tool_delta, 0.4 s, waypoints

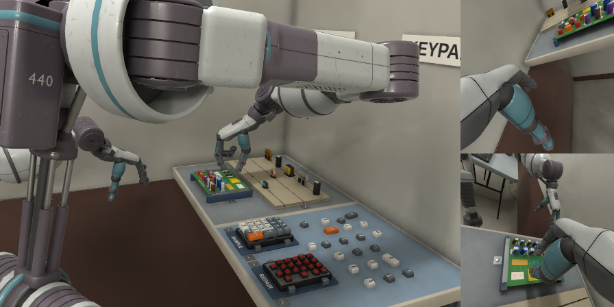R 10 441 1191, -2 100 -1, -99 -2 10, 14, tips 21 34 153, 23 83 155, 9 55 93. L -331 541 1227, 2 100 5, -57 5 -82, 119, tips 21 14 152, 30 -130 154, 6 -130 154. Base. Camera 528, 1 32 95, 100 -2 0

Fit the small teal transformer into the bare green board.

R494437500500498577501t500500500i500500500m500500500 L499500501500500500500i500500500m500500500 B499501500
